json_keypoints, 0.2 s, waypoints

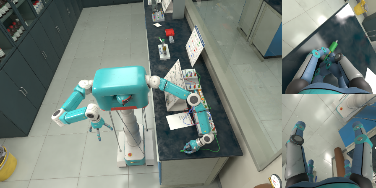R 401 -120 1176, 0 0 -100, 0 100 0, 126, tips 0 -73 123, 72 0 123, 0 72 123, -72 0 123. L 441 468 862, 7 -71 -70, 8 -70 71, 0, tips 0 -18 96, 8 0 124, 0 17 67, -8 0 124. Base. Camera 1050 222 2226, -67 -5 -74, 3 100 -8
{"right": {"points": [401.1, -120.5, 1295.8, 400.9, -193.5, 1175.8, 400.8, -47.4, 1175.8], "thumb": [0.0, -72.6, 123.2], "index": [72.4, 0.0, 123.3], "middle": [0.0, 72.4, 123.3], "ring": [-72.4, 0.0, 123.3]}, "left": {"points": [432.8, 552.9, 946.7, 442.0, 460.8, 869.6, 440.5, 474.8, 855.4], "thumb": [0.0, -17.9, 95.7], "index": [7.5, 0.0, 124.3], "middle": [0.0, 16.5, 67.3], "ring": [-7.9, 0.0, 124.5]}, "base": [0.0, 0.0, 0.000]}

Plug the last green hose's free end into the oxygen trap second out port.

{"right": {"points": [401.1, -120.4, 1295.8, 401.0, -193.4, 1175.8, 400.9, -47.3, 1175.8], "thumb": [0.0, -72.5, 123.2]}, "left": {"points": [433.1, 552.7, 946.2, 442.4, 460.7, 869.1, 440.9, 474.7, 854.8], "thumb": [0.0, -23.3, 85.2], "index": [8.7, 0.0, 122.1], "middle": [0.0, 17.2, 77.8], "ring": [6.3, 0.0, 115.0]}}
